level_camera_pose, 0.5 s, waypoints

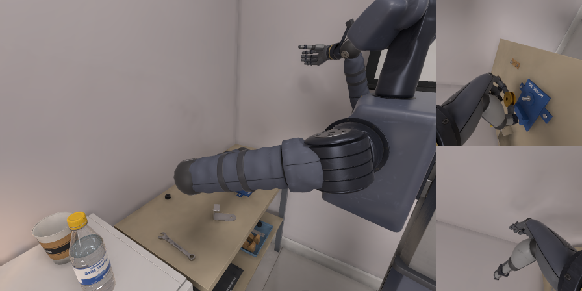R 395 -8 1094, -86 -6 50, 47 26 84, 96, tips 15 -12 123, 21 106 124, 4 106 125, -13 107 122, -28 104 102. L 116 538 868, -31 87 38, -74 3 -67, 16, tips 17 -25 106, 17 -67 108, 6 -44 65, -10 -43 58, -22 -41 52. Base. Camera 603, -1 39 92, 100 1 0
R599498523414494550547526584096t500500500i500500500m500500500r500500500l500500500 L529634467469587538426503433016t500500500i500500500m500500500r500500500l500500500 B500500500

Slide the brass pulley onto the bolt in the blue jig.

L529639467470587538425503433012t499498499i501504499m500500501r500501501
